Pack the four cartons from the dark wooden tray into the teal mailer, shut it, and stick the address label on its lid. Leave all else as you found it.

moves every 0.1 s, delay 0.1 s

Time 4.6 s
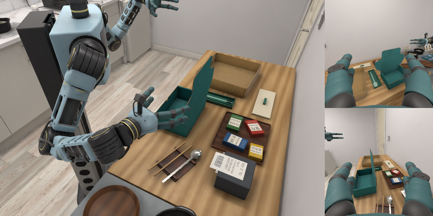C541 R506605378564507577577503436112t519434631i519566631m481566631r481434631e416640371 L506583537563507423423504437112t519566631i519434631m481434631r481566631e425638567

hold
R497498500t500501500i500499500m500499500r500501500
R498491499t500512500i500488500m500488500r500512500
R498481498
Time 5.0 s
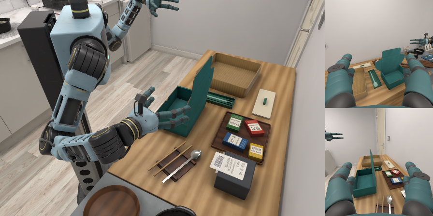C541 R506604378564507577577503436112t519435631i519565631m481565631r481435631e416640371 L506583537563507423423504437112t519566631i519434631m481434631r481566631e425638567

R497467497t500511500i500489500m500489500r500511500
R495456496t500510499i500490499m500490499r500510499
R493448495t500511500i500490500m500490500r500511500
R493444495t500511500i500489500m500489500r500511500
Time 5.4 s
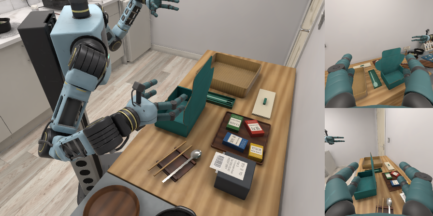C541 R505594376564508577577503436084t519450631i519551631m481551631r481449631e418637366 L506583537563507423423504437112t519566631i519434631m481434631r481566631e425638567

R493446495t500504500i500493500m500493500r500507500
R494450496t500515499i500477498m500477498r500523498e513478473
R495461496t500504500i500495500m500495500r500505500
R496471498t500515498i500478496m500478496r500522496
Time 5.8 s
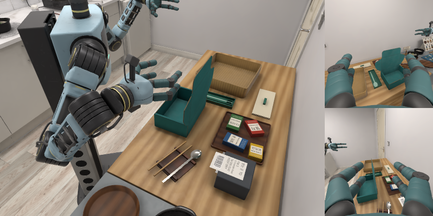C541 R503576375564508577577503436056t519463631i519535631m481535631r481465631e424630357 L506583537563507423423504437112t519566631i519434631m481434631r481566631e425638567

R497483499t500494500i500508500m500508500r500492500
hold
R499497500
hold
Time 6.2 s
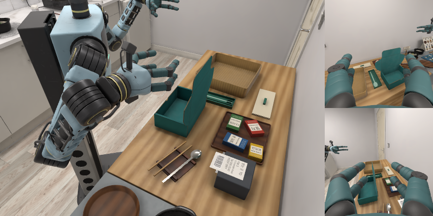C541 R503571374564507577577503436060t519461631i519537631m481537631r481463631e426627353 L506583537563507423423504437112t519566631i519434631m481434631r481566631e425638567

hold
hold
hold
hold
R498500500
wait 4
